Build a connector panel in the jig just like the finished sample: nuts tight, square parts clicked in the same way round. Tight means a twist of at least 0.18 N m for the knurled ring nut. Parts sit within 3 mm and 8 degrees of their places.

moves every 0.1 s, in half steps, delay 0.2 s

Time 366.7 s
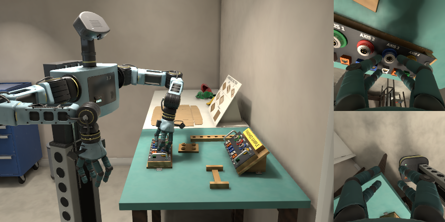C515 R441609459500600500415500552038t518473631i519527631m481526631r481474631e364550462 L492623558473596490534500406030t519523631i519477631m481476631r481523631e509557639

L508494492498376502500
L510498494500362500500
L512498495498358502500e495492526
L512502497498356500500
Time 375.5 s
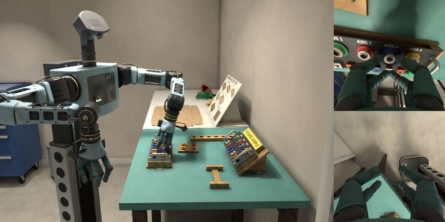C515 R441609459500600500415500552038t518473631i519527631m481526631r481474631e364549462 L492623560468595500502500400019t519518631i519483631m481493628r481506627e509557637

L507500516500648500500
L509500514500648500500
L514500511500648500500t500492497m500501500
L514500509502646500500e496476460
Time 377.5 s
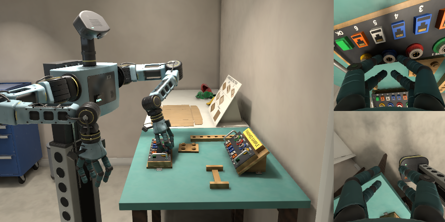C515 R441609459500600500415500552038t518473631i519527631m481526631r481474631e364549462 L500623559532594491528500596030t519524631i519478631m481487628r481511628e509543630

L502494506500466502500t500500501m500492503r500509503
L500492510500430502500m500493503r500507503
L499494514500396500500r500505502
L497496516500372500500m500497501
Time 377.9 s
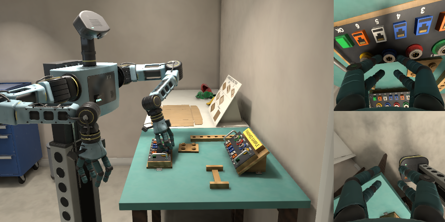C515 R441609459500600500415500552038t518473631i519527631m481526631r481474631e364549462 L500623559532595494518500598029t519523631i519477631m481481630r481519630e509543629

L493498516500360498500r500502500
L491498516500356500500
L487498515500356498500
L485500513500354498500
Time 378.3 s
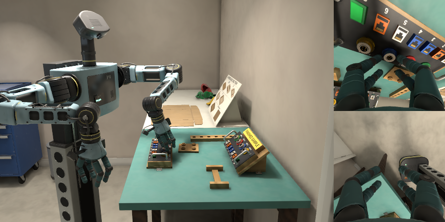C515 R441609459500600500415500552038t518473631i519527631m481526631r481474631e364549462 L500622562528595516450500587030t519523631i519477631m481478631r481522631e509547623

L484500511500354498500e498520494
L484500505500354500500
L484498503500354500500
L484498499500354500500
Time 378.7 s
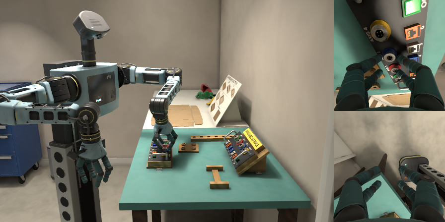C515 R441609459500600500415500552038t518473631i519527631m481526631r481474631e364549462 L497622564507595532403500522030t519523631i519477631m481477631r481523631e508551619

L484500497500354500500
L486500495500354500500
L488500492500354500500
L490500490500354500500
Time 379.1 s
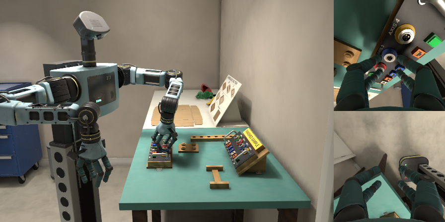C515 R441609459500600500415500552038t518473631i519527631m481526631r481474631e364549462 L494622563482595527417500444030t519523631i519477631m481477631r481523631e508555623

L495498488498354500500
L497498488498354502500e499500570
L501498488498354502500
L503498488500354502500
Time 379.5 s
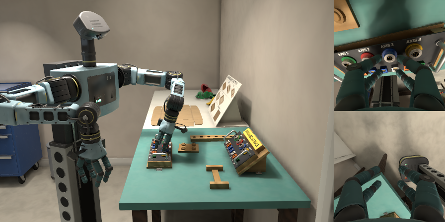C515 R441609459500600500415500552038t518473631i519527631m481526631r481474631e364549462 L492622560469595505485500401030t519523631i519477631m481477631r481523631e509557632

L506498488500352502500
L508498490498352502500
L510500492498354502500
L512500495498354502500
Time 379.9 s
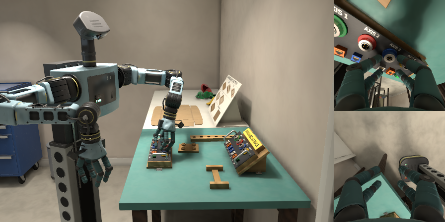C515 R441609459500600500415500552038t518473631i519527631m481526631r481474631e364550462 L493622557476595480563500422030t519523631i519477631m481477631r481523631e508556643

L514502497498354502500
L514504501498354500500t500495500i500506500m500505500r500495500
L512504503498364500500
L510502504498380500500t500495500i500506500m500505500e503512474
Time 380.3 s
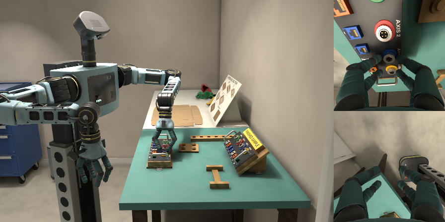C515 R441609460500600500415500552038t518473631i519527631m481526631r481474631e364549462 L496623556498595468600500493029t519523631i519477631m481477631r481523631e507557648

L508498502498418500500t500499500i500503499m500501500r500499500
L504500502498460500500t500494498i500511496m500509497r500492497
L498500502500516500500t500489495i500519492m500516493r500484493
L492500500500564500500t500486494i500522490m500520491r500481491
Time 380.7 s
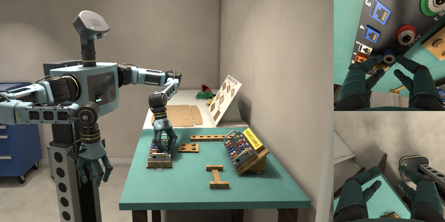C515 R441609459500600500415500552038t518473631i519527631m481526631r481474631e364549462 L498623557517595472585500552022t519519631i519480632m481482631r481518631e507559645

L488500499500604500500i500521491m500514494r500486494
L486500501500628500500t500486495i500522491
L484500503498640500500
L484500507498644500500t500487495e502490494
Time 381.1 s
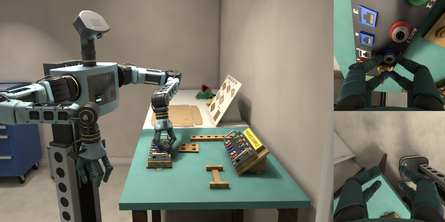C515 R441609459500600500415500552038t518473631i519527631m481526631r481474631e364549462 L497623556506595469598500519019t519517630i519482631m481495626r481506626e507558647

L486500509498646500500e505494478
L488500511498648502500t500488496i500520492m500506497r500494498e508498464
L489500516500648502500e508502450
L491500518500648502500e509500440
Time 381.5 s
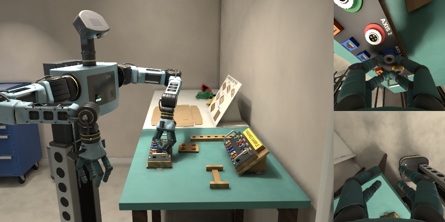C515 R441609459500600500415500552038t518473631i519527631m481526631r481474631e364549462 L494623557482595474582500443019t519517630i519482631m481494627r481506626e507556647

L493500518500648500500i500519493m500505498r500495498
L497500520500648500500
L501500520500648500500t500489496i500518493m500504498r500496498
L505500520500646500500t500490497i500517494
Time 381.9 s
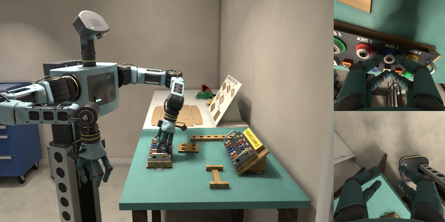C515 R441609459500600500415500552038t518473631i519527631m481526631r481474631e364549462 L492623559468595496513500401019t519517630i519482631m481494627r481506627e509556638

L507500516502646500500i500516494m500503499r500497499
L509500514502646500500
L511500512502648500500i500515495
L514500511500648500500t500490497i500514495m500502499r500498499
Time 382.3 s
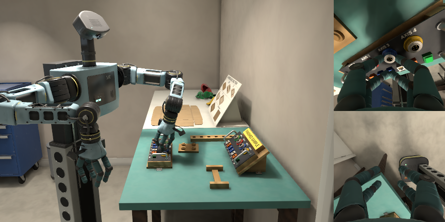C515 R441609459500600500415500552038t518473631i519527631m481526631r481474631e364549462 L493623562475595520436500423019t519518631i519483631m481494627r481507627e509556628

L516500507500648500500i500513495r500499499
L516500503500646500500t500491497m500501499e497472474
L516500499500646498500i500512496r500499500
L514500497502646498500m500501500r500499500
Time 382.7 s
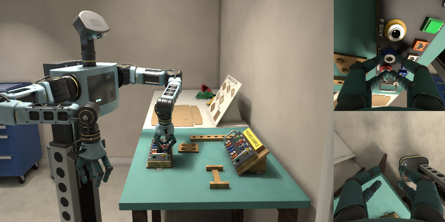C515 R441609459500600500415500552038t518473631i519527631m481526631r481474631e364549462 L496623564499595532400500496019t519518631i519483631m481494627r481507627e508554621

L512500495502648500500i500513495m500502499r500498499
L510500490502648500500
L508500490502646500500
L504500488500644500500t500493498i500510497
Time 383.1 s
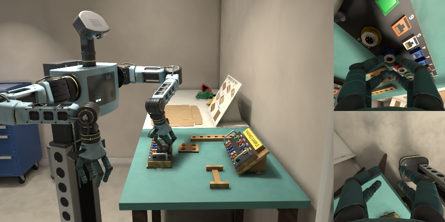C515 R441609459500600500415500552038t518473631i519527631m481526631r481474631e364549462 L499623563523595523429500571019t519518631i519483631m481493627r481507627e508549620

L501500488500634500500t500497499i500503499m500501500r500499500
L498500490500618500500t500501500i500499500m500499500r500501500
L498500494500582498500t500503500i500497500m500496500r500503500
Lt500505500i500496500m500495500r500505500
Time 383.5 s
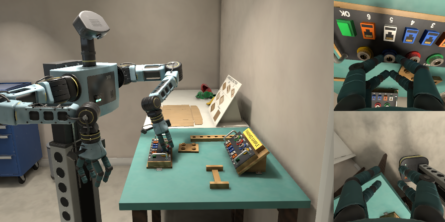C515 R441609459500600500415500552038t518473631i519527631m481526631r481474631e364549462 L500623560532595499500500600021t519518631i519481631m481493627r481507627e509544626

hold
hold
Lt499500500m500494501r500505501
L500498504500500500500m500492502r500507502
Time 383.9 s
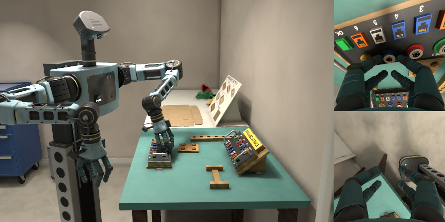C515 R441609459500600500415500552038t518473631i519527631m481526631r481474631e364549462 L500623559532594491527500596029t519523631i519478631m481489627r481512627e509543630

Lm500491503r500508503
Lm500493503r500507503
L500500504500482500500m500495502r500505502
L500498508500448500500
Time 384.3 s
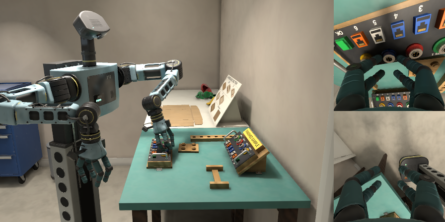C515 R441609459500600500415500552038t518473631i519527631m481526631r481474631e364549462 L500623559532594491528500596029t518523631i519477631m481481630r481518629e509543630

L499498512500412502500r500502501
L497496514500382502500
L495498516500366500500m500499500r500501500
L491498516500358500500
